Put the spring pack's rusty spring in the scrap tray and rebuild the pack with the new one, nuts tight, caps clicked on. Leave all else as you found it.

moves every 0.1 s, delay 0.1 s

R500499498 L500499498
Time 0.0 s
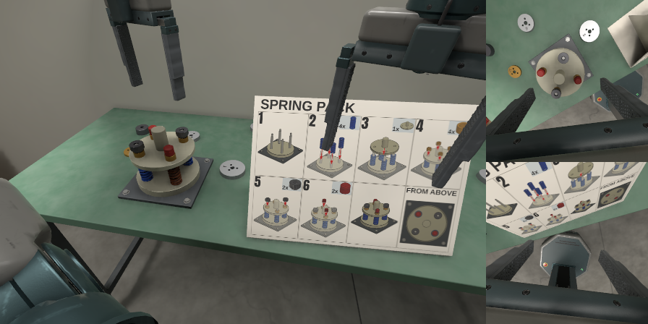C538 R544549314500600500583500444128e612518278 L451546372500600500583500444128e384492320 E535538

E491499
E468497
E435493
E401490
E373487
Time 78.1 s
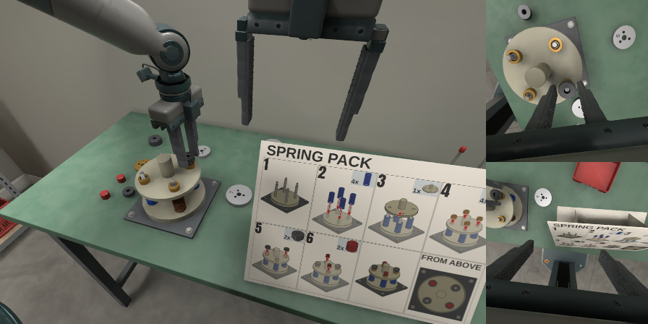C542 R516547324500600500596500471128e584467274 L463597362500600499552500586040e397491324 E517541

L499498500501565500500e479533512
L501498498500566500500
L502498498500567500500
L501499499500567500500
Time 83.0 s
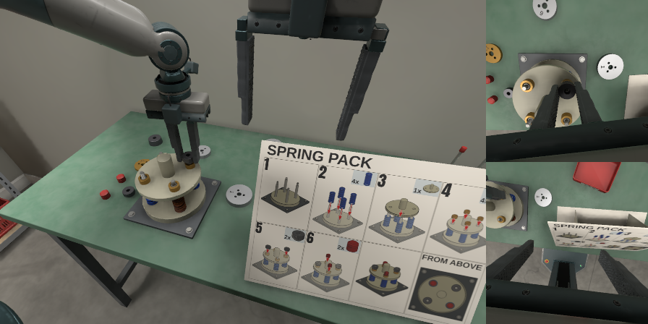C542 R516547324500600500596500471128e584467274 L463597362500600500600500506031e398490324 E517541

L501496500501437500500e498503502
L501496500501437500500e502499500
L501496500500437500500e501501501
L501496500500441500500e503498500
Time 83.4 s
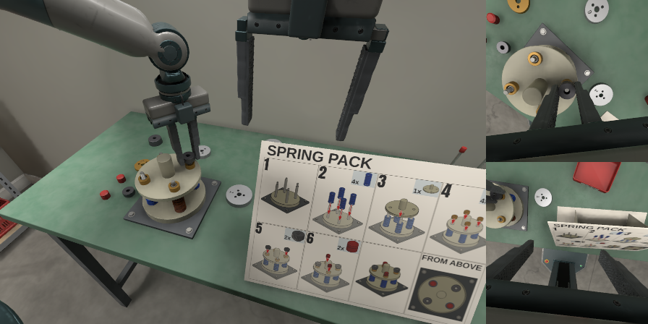C542 R516547324500600500596500471128e584467274 L463597362500600500571500571031e397490324 E517541

L500497500500458500500e502499501
L500498499
hold
hold
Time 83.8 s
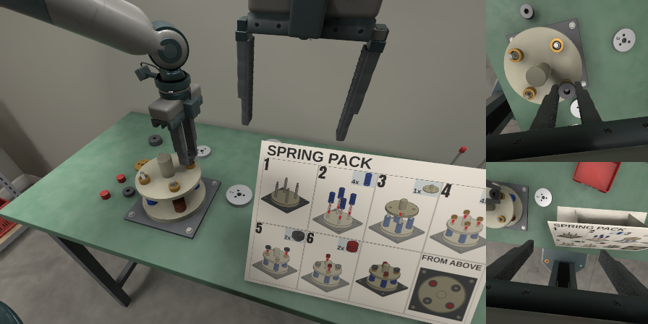C542 R516547324500600500596500471128e584467274 L463596363500600499533500594031e398490324 E517541

hold
L500497499
L501489499e495504500
L500478499e488508499
L497463497e479512496
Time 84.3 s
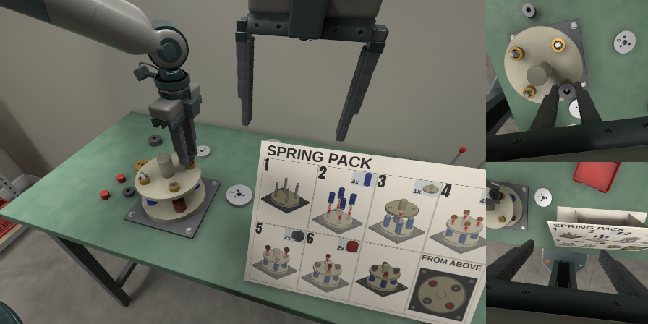C542 R516548324500600500596500471128e584467274 L463595363500600500532500595031e397490323 E517541

L490455495e475508490
L474462489e466508482
L458477483e457511475
L446495479500499501500e452514469
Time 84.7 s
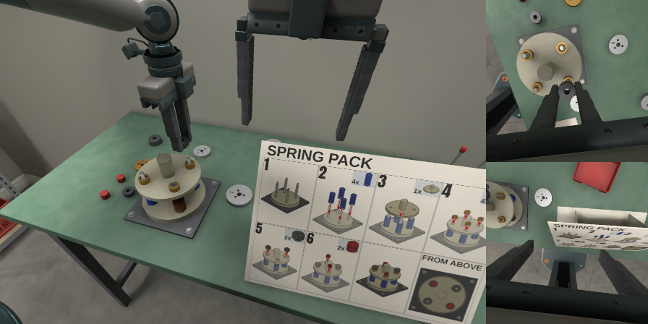C542 R516547324500600500596500471128e584467274 L458582361501600500532500595031e384494317 E517541

L441507477e449521468
L440514477500499501500e449528467
L440517477e447537467
L440518477e447546466
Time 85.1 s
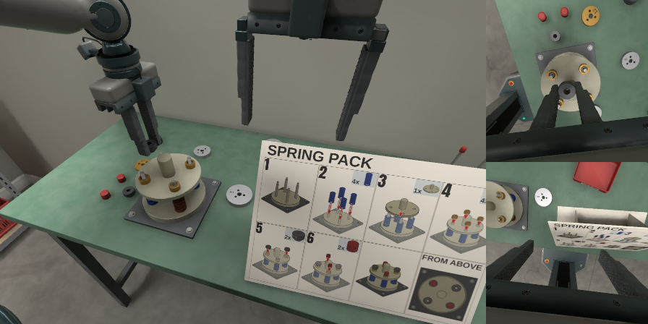C542 R516547324500600500596500471128e585467274 L439584354501600501531499595031e367502305 E517541

L440519477499499501500e449555466
L443524477
L448532479
L462544484
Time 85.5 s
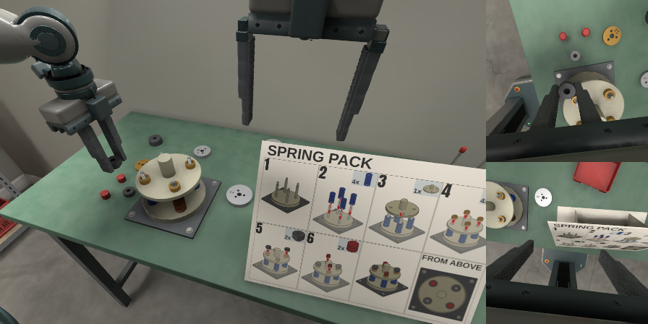C542 R516547324500600500596500471128e585467274 L419591347501600500531499595031e350524293 E517541

L475554489
L488558494
L495557496
L499551498
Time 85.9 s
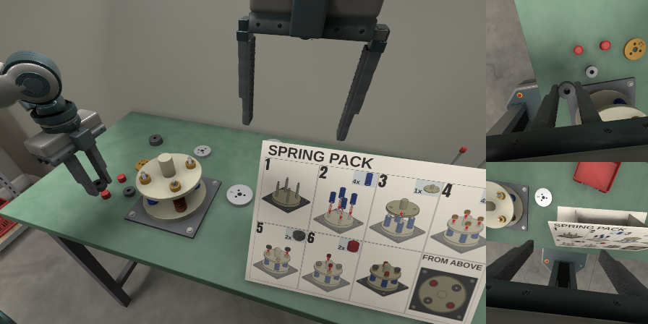C542 R517547324500600500596500471128e585467274 L411609344500600499530500595031e345540291 E517541

L500544498
L500535498
L501526499
L501518499
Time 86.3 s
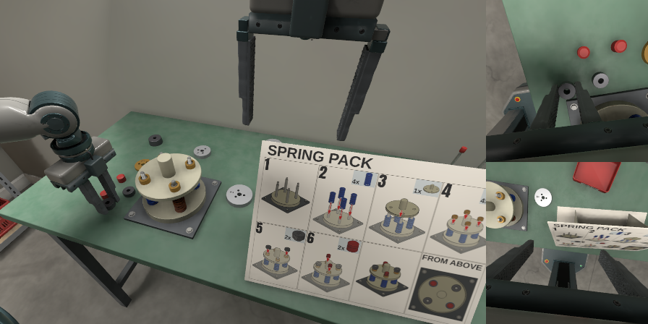C542 R517547324500600500596500471128e585467274 L411624343500600499530501595031e345542292 E517541

L501511499
L500506499e499505500
hold
hold
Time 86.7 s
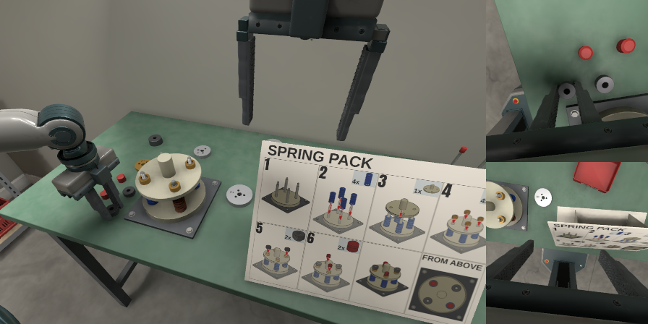C542 R516547324500600500596500471128e585467274 L411628344500600500531500595031e346542293 E517541

hold
hold
L500500498500500500515
L500500498500500500511
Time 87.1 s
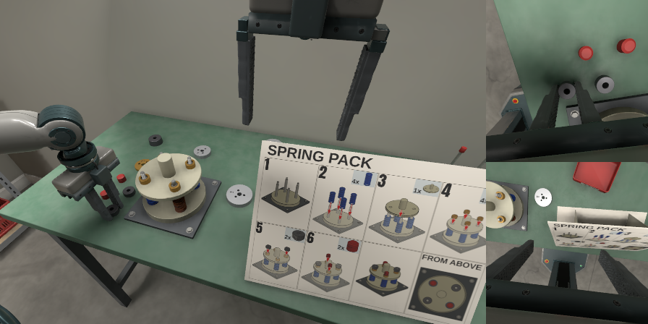C542 R516547324500600500596500471128e585467275 L411628344500600500531500595031e345543292 E517541

hold
hold
L501496499
L501488499
L501477499
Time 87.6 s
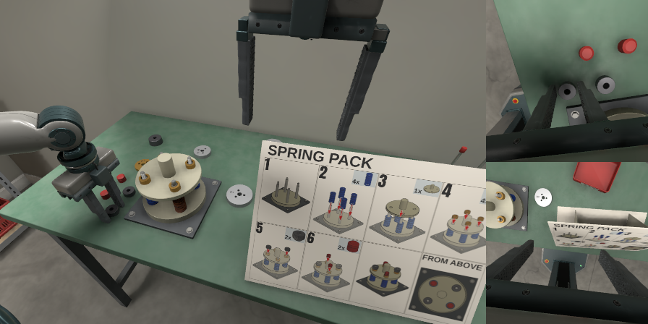C542 R516547324500600500596500471128e585467274 L411628343500600500531500595042e345543292 E517541

L501462499
L502451499
L507444501500502500500
L513443502500505501500
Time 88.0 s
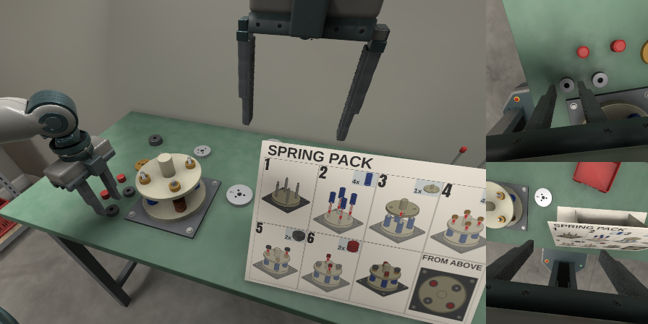C542 R516547324500600500596500471128e585467274 L411618344501600500530500595042e345543291 E517541

L519449504500511501500e515448512
L523457505500516500503
L527465506500520500500
L529470507500522500500
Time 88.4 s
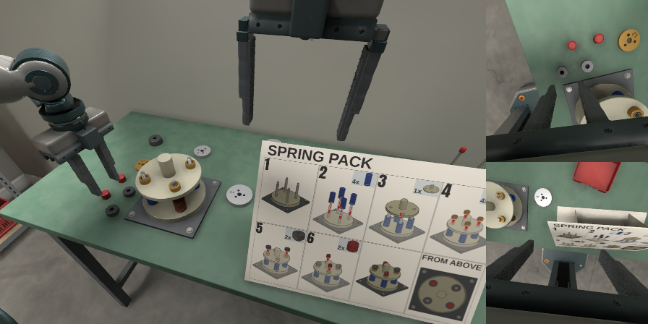C542 R517547324500600500596500471128e585467274 L417600345500600500542500591045e350524295 E517541

L531472508500523500500
L532472508500523499500
L532472508500523499500
L532472508500522499503
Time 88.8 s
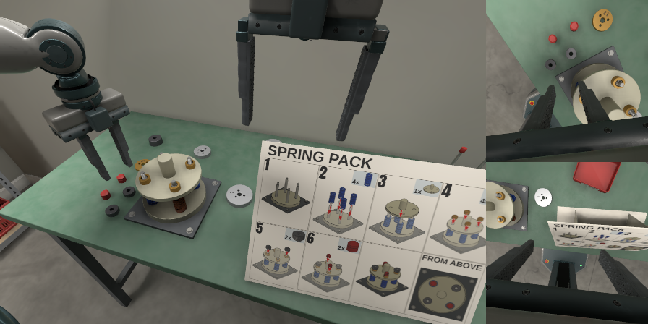C542 R516548324500600500596500471128e585467274 L427591348500600500564500576045e359510301 E517541

L532473508500522500500
L533473508500522500500
L533473509500523500500e527479517
L534476508500522499500
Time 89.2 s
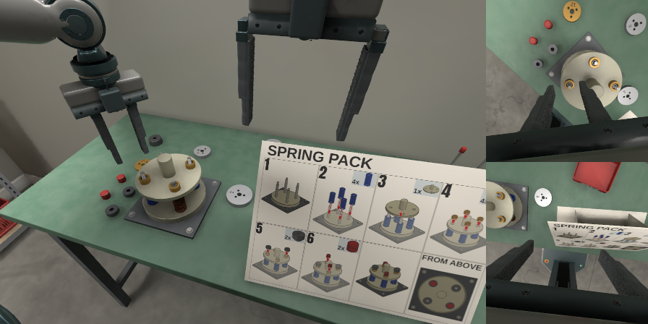C542 R516547324500600500596500471128e585467274 L437582352500600500582501558048e369501306 E517541

L534488509500520499500
L533504508501516499500
L525525506500510500500
L515541503500505500500
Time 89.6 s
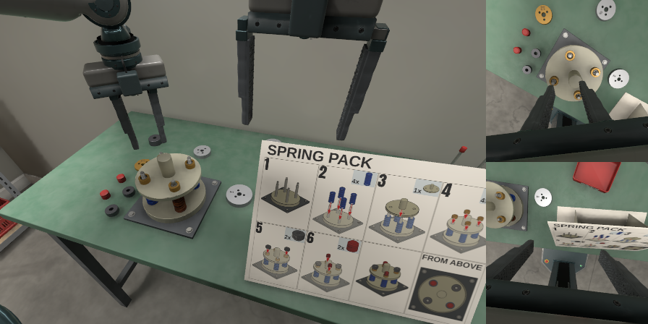C542 R516547324500600500596500471128e584467274 L448579355500600500592500538048e377497313 E517541

L506546500
L501544499e501517515
L500535499501500499500e499516512
L500527498501503499500e499514510
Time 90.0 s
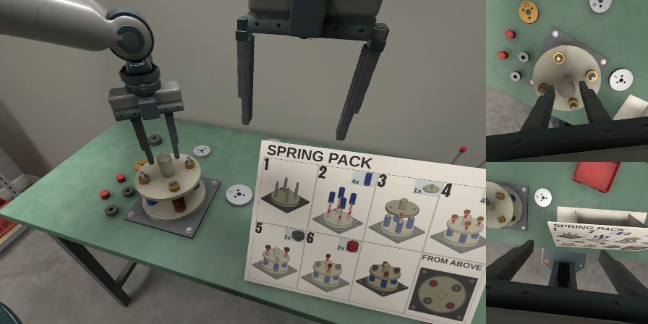C542 R516547324500600500596500471128e584467274 L450594356500600499593501536048e379501318 E517541

L501516498501518500500e498513508
L501507498501535500500
L501501499500549500500
L501499499500551500500
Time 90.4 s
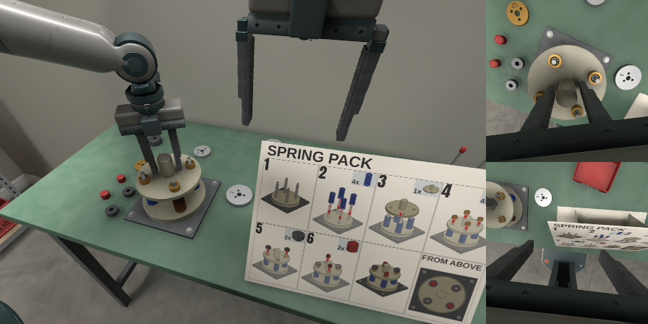C542 R516547324500600500596500471128e584467274 L450600356500600500598500520048e378504320 E517541

L500499499500538500500
hold
hold
hold
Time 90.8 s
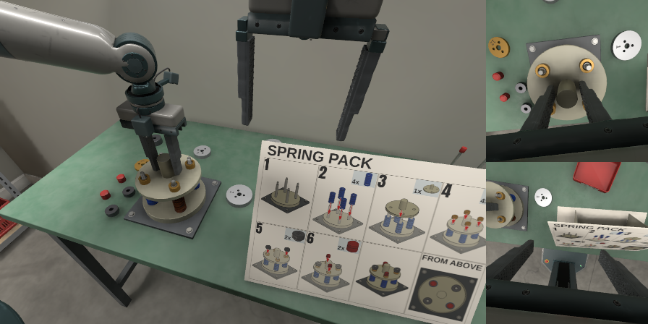C542 R516547324500600500596500471128e584467274 L450600356500600500596500473048e377507320 E517541

hold
L501499498500500500492
L501499498500500500460
L501499498500500500460
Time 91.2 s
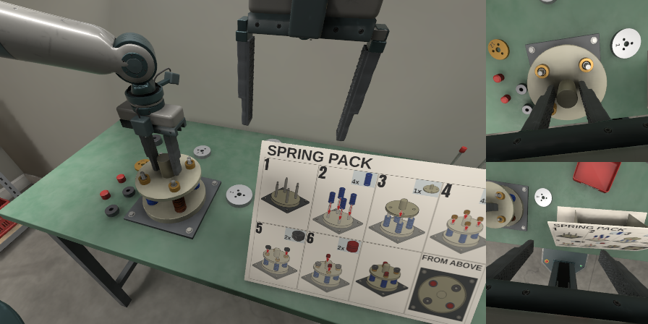C542 R516547324500600500596500471128e584467274 L450600356500600500596500472033e377507320 E517541

L501499498500500500490
L501499498500500500490
L501499498500500500490
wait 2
L501492498
L501485498
L501474498
L501464498e498491492
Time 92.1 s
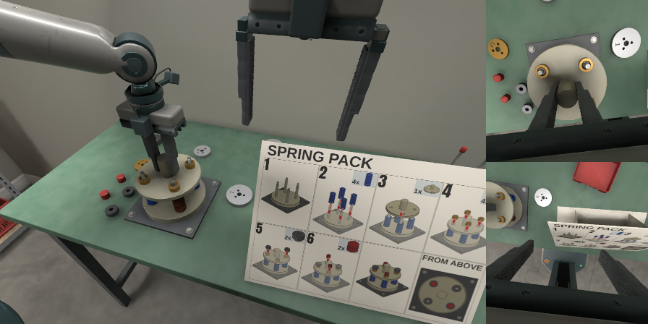C542 R516547324500600500596500471128e585467274 L450599355500600500596500472033e377506320 E517541

L500453499
L497450500
L489452503
L479460505
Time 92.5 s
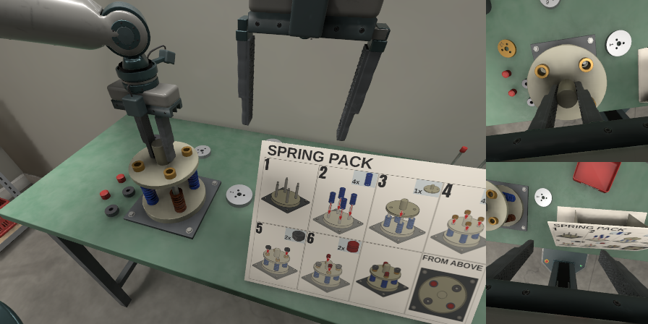C542 R516547324500600500596500471128e585467274 L449584355500600499596500472033e375502315 E517541

L468474509
L460487511e476518487
L456498512
L456503512
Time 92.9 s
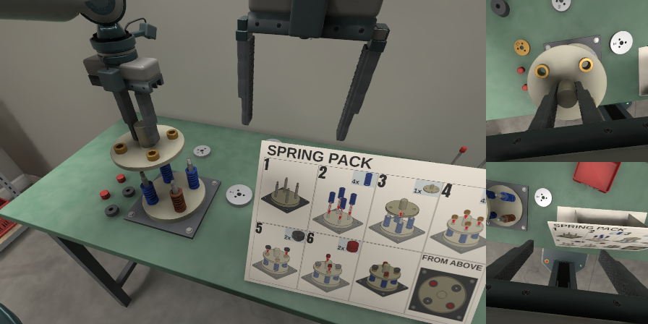C542 R516547324500600500596500471128e584467274 L441577358500600500596500472033e370504311 E517541

L456505512
L456505512
L457505512
L458505511
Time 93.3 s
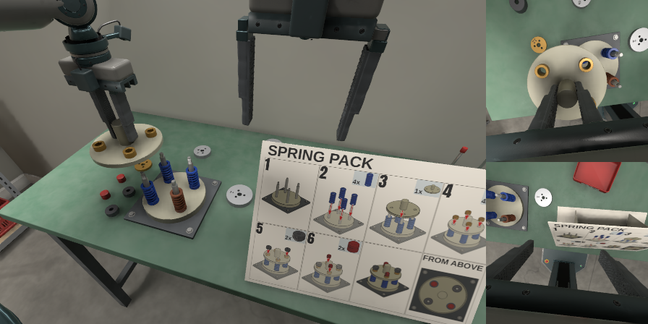C542 R516547324500600500596500471128e585467274 L424580363501600500596499472033e360514305 E517541

L461505510
L465504509
L471502508e490517495
L476501506e493514497
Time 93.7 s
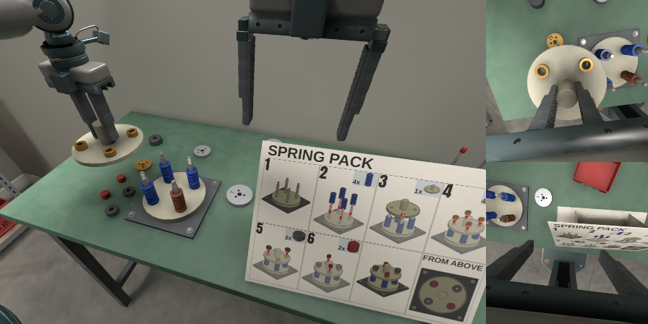C542 R517547324500600500596500471128e585467274 L411583367501600500596499472033e356520301 E517541

L481500505
L485499503
L491498502
hold
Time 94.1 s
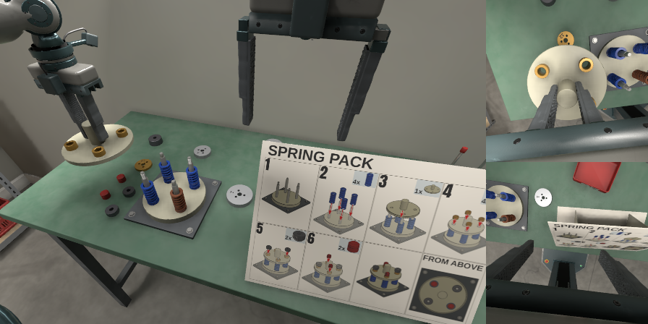C542 R517547324500600500596500471128e585467274 L405584368500600500596499472033e354523301 E517541

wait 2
L501495498
hold
L501495497
hold
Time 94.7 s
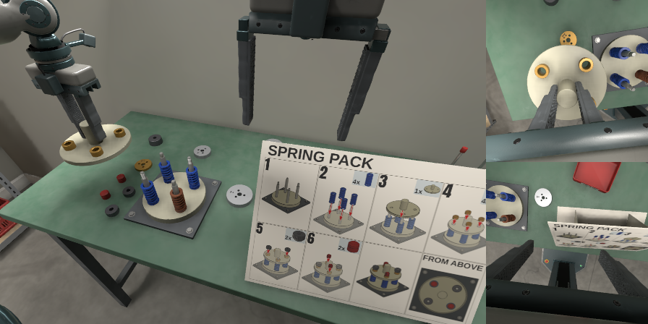C542 R517547324500600500596500471128e585467274 L404584369500600500596500472033e354524300 E517541

hold
L501495498
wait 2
R494497500
R485497503500499500493
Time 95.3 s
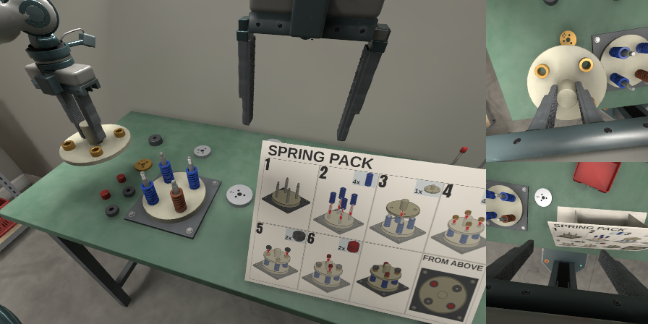C542 R517547324500600500596500471128e585467274 L404584369500600500596500472033e354524300 E517541

R472503507501496500500
R462511511503492500485e468506520
R456518513505486501500e466509522
R454520514507481501486e466510522
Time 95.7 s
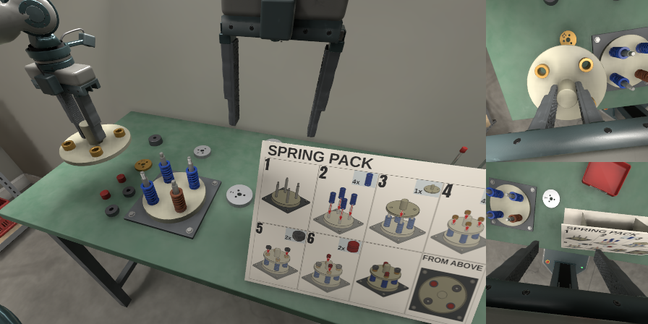C542 R505550327500600502598500479108e576469279 L404584369500600500596500472033e354524300 E517541

R455521514507479502500e468513523
R455522514508478501487
R455522514508478501500
R454523514508477501487
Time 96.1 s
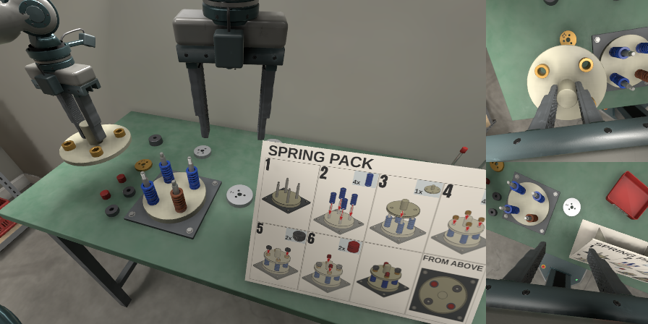C542 R492556332498600508600502500081e568472284 L404584369500600500596500472033e354524300 E517541

R455525513508477502500e470520522
R456527513508477502487e471520521
R458529513508477502500e472521520
R460531512508478502493
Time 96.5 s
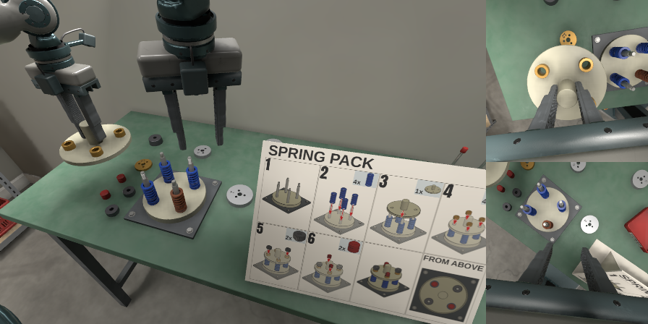C542 R477565337494599516596502527055e558477291 L404584369500600500596500472033e354524300 E517541

R462536511507481501500
R464542510506484501500
R468550509e467530520
R473558507e468534520
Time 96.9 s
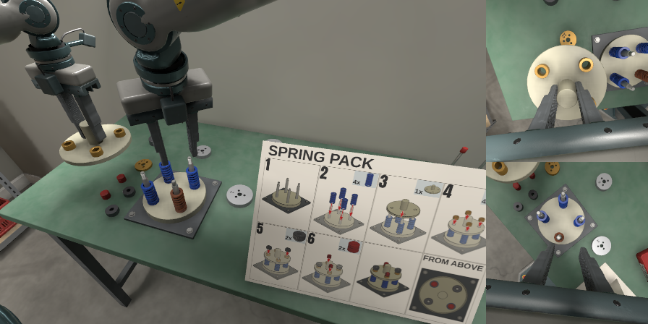C542 R462580341489597521588500548048e546488299 L404584369500600500596500472033e354524300 E517541

R482561504e477540524
R490561501e485541524
R497555500e492539522
R500548499e497539521
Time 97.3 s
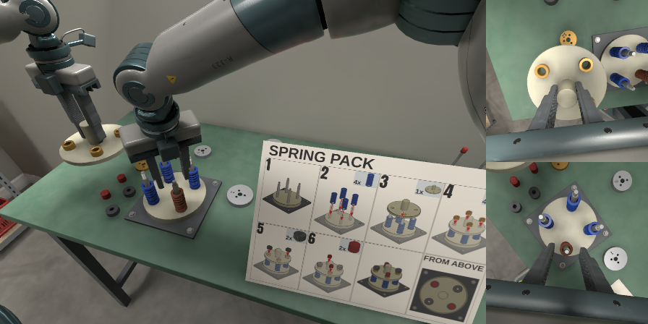C542 R458598343489597521587500549048e541497305 L404584369500600500596500472033e354524300 E517541

R500538498e498533517
R501529498 L501495498
R501517498
hold
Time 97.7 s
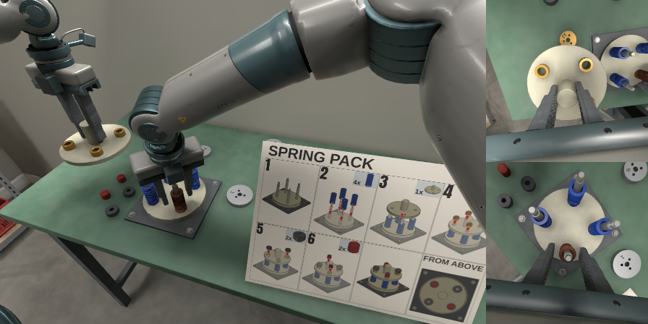C542 R457612343488597521587500549048e540508310 L404584369500600500596500472033e354524300 E517541

R501501498
hold
hold
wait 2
R501497497
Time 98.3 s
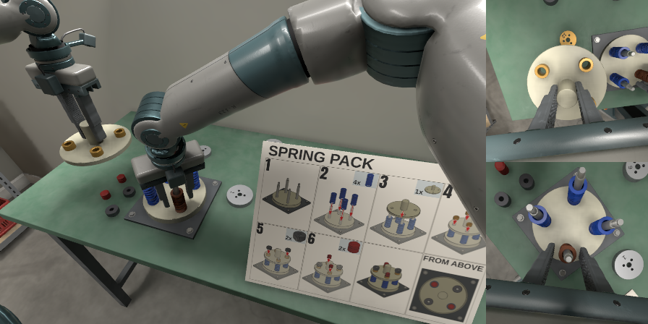C542 R457613343488597522587500549048e540508311 L404584369500600500596500472033e354524300 E517541

R502497497
hold
hold
hold
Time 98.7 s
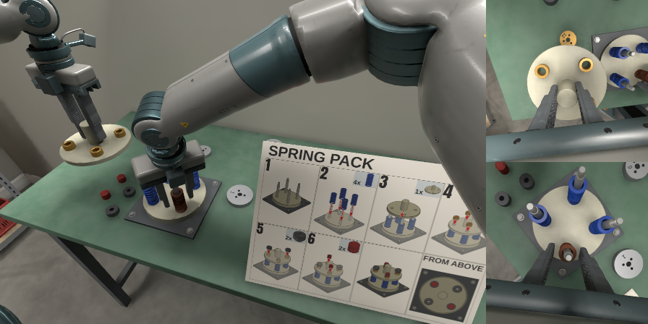C542 R458612343488597522587500549048e540508311 L404584369500600500596500472033e354524300 E517541

R500500500500499500488
R499501501500499500460
R499502501500500500464
hold
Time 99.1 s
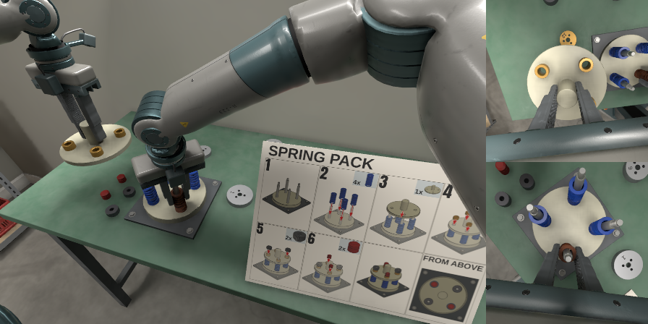C542 R457612343488597521587500549029e540508311 L404584369500600500596500472033e354524300 E517541

hold
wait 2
R501491499
R501479499
R501461499
